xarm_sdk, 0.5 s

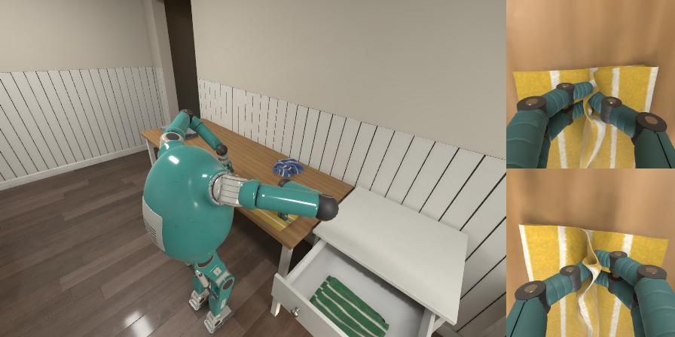R 380 -254 839, 20 -1 -98, -97 -10 -20, 0, tips 0 -6 143, 12 8 145, -12 7 145. L 385 243 840, 21 0 -98, 97 -7 21, 0, tips 0 6 143, 12 -6 144, -12 -7 145. Base. Camera -383 -701 1666, 62 58 -52, 70 -71 5
right.set_servo_cartesian([379.9, -253.7, 839.0, -168.4, -1.5, -84.4])
right.set_gripper_position(0)
right.move_thumb(0.0, -5.6, 142.7)
right.move_index(11.5, 8.3, 145.0)
right.move_middle(-11.5, 7.0, 145.1)
left.set_servo_cartesian([384.7, 242.7, 840.1, 167.8, -0.7, 86.0])
left.set_gripper_position(0)
left.move_thumb(0.0, 6.3, 142.9)
left.move_index(11.5, -5.8, 144.5)
left.move_middle(-11.5, -7.1, 145.1)
base.move(0.0, 0.0, 0.0)

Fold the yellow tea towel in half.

right.set_servo_cartesian([380.0, -253.7, 835.9, -167.9, -1.6, -84.4])
right.move_thumb(0.0, 1.2, 139.6)
right.move_index(11.5, 2.3, 142.7)
right.move_middle(-11.5, 0.2, 142.1)
left.set_servo_cartesian([384.0, 243.1, 836.8, 167.8, -0.7, 86.1])
left.move_thumb(0.0, -0.8, 139.6)
left.move_index(11.5, -0.6, 142.3)
left.move_middle(-11.5, -0.3, 142.2)
base.move(-0.2, 0.0, 0.0)
